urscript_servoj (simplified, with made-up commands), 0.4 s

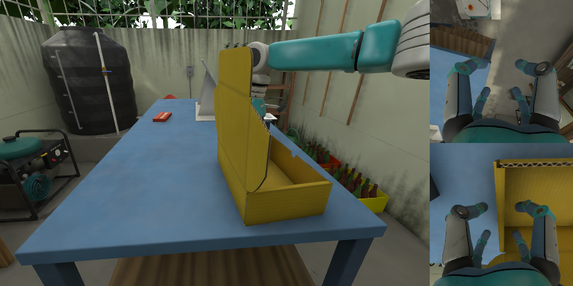R joints 65 43 -58 59 81 -82 -98, 589 -291 58, 3 13 -99, -55 83 9, 64, tips 0 -38 123, 39 0 123, 0 39 123, -38 0 123. L joints 68 56 -55 115 88 -100 26, 410 218 176, -1 1 -100, -71 70 1, 64, tips 0 39 123, 39 0 123, 0 -39 123, -38 0 123. Torso joints 465. Base. Head -22 24. Camera 163 -34 273, 85 -34 -41, -37 -93 0
right: servoj([1.1299, 0.7470, -1.0083, 1.0329, 1.4127, -1.4227, -1.7022])
right: rq_move(126)
right: set_thumb([0.000, -0.038, 0.123])
right: set_index([0.039, 0.000, 0.123])
right: set_middle([0.000, 0.039, 0.123])
right: set_ring([-0.038, 0.000, 0.123])
left: servoj([1.1839, 0.9845, -0.9528, 2.0054, 1.5292, -1.7441, 0.4508])
left: rq_move(125)
left: set_thumb([0.000, 0.039, 0.123])
left: set_index([0.039, 0.000, 0.123])
left: set_middle([0.000, -0.039, 0.123])
left: set_ring([-0.038, 0.000, 0.123])
set_torso([0.465])
set_base([0.000, 0.000, 0.0000])
set_head([-0.3818, 0.4184])

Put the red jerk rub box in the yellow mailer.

right: servoj([1.1945, 0.7976, -1.0074, 1.0866, 1.4603, -1.4913, -1.6682])
right: rq_move(125)
right: set_thumb([0.000, -0.039, 0.123])
right: set_index([0.040, 0.000, 0.123])
right: set_middle([0.000, 0.040, 0.122])
right: set_ring([-0.039, 0.000, 0.123])
set_base([0.000, 0.000, 0.0004])
set_head([-0.3790, 0.4181])
